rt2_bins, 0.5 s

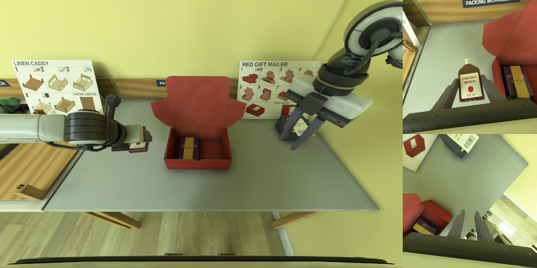R 395 -256 223, -1 0 -100, -86 -50 1, 30. L 483 241 124, 57 7 -82, 11 -99 0, 68. Base. Head 0 48. Camera 149 0 526, 67 0 -74, 0 -100 0

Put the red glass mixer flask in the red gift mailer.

0 128 128 128 128 128 128 196 112 33 136 127 127 116 132 128 128 128 128 128
